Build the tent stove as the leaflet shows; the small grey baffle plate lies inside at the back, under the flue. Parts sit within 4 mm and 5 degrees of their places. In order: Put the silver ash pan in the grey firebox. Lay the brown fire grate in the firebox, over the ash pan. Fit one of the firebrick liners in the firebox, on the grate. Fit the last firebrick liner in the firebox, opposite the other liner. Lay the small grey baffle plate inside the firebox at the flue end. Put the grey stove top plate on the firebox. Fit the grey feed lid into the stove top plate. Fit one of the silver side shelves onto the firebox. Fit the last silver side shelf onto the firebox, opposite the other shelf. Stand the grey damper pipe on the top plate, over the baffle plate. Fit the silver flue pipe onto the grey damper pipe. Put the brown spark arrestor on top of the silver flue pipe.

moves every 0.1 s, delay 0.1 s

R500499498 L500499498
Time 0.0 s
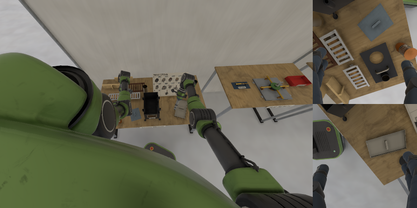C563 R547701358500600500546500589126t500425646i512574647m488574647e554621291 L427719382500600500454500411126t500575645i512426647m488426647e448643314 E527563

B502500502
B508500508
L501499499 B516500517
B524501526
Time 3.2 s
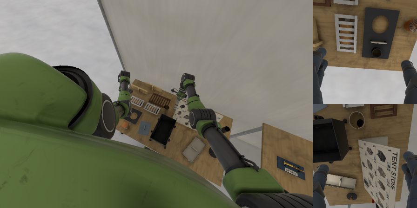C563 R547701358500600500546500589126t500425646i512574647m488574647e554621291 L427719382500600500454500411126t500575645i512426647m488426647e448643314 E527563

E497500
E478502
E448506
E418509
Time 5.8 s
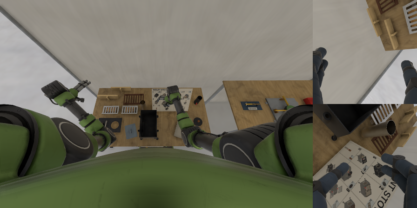C566 R513721352446582518429444543053t500465646i512535647m488535647e549651268 L369660349510569572448565445126t500575645i512426647m488426647e427650265 E500566

R544508465518460493500t500513497i500490498m500490498
R544507465517460489500t500501500i500499500m500499500 L501495500
R544507465515460487500t500513497i500490498m500490498
R544506464513460484500t500498501i500499501m500499501
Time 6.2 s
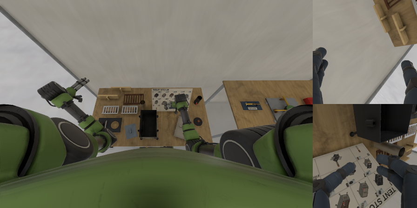C566 R528724340446584511416447494038t500473645i512528646m488528646e554653251 L370655350511564576443567452126t500575645i512426647m488426647e427651263 E500566

R544506464511460483500t500507498i500494499m500494499
R544505464509460481500t500495502i500502501m500502501
R545505464507461479500
R545504464505461478500
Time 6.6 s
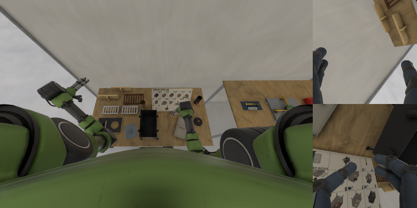C566 R543726329461592500421467449032t500476645i512525646m488525646e555653236 L370655350511564576443567452126t500575645i512426647m488426647e427651264 E500566

R545503464504462477500
R544503464502462476500t500499500
R543503464500464475500
R537502469499469478500
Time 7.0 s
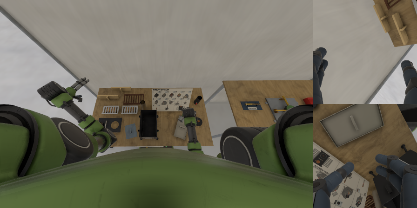C566 R558728317489599492445488418038t500472646i512527646m488527646e554651224 L370655350511564576443567452126t500575645i512426647m488426647e427651264 E500566

R529501476498476482500
R518500485499486489500
R509500493499493494500
hold
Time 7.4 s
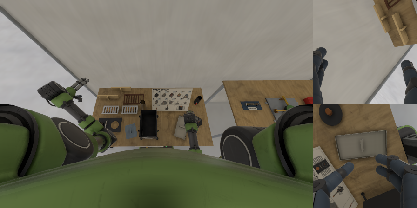C566 R568728309511599491467495406038t500472646i512527646m488527646e553648216 L370655350511564576443567452126t500575645i512426647m488426647e427651264 E500566

hold
hold
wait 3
R501500498 L501499498
hold
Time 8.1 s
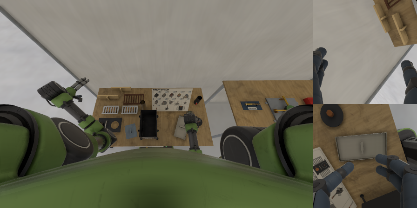C566 R568728309512599490467495406038t500472646i512527646m488527646e553648215 L370655350511564576443567452126t500575645i512426647m488426647e427651264 E500566

L501499498
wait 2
R501501498 L501500498
R501505498e500505499 L501504498e500505500
R501511499e500511499 L501510498e500511500
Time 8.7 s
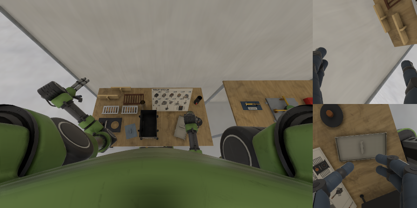C566 R568728309512599490467495406038t500472646i512527646m488527646e553648215 L370655350511564576443567452126t500575645i512426647m488426647e427651264 E500566

R500518499e500519500 L501517499e499519501
R500524500e500524500 L501523499e500524500
R500529499e500527501 L501529499e501527499
R501532499e500528501 L501531499e502528498
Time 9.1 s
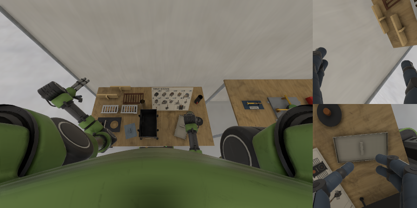C566 R568729309512599490467495406038t500472646i512527646m488527646e553647215 L370656350511564576443567452126t500575645i512426647m488426647e427650264 E500566

R501532499e500528501 L500531499e501528499
R501529499e500528500 L500529499e500528500
R500527499e500528500 L500527499e500528500
R500527499e500527500 L501527499e500528500
